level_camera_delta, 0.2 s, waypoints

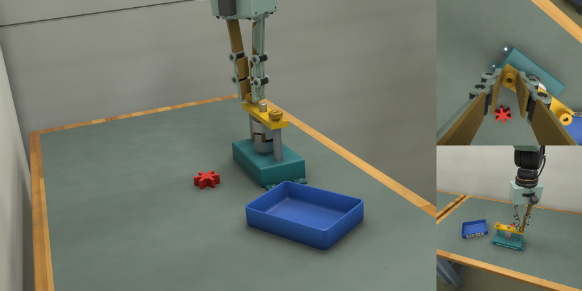R 38 345 1253, 0 100 0, 72 0 -70, 26. Camera 510, -3 35 94, 100 10 0

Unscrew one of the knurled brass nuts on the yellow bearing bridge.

R500499500500457500492
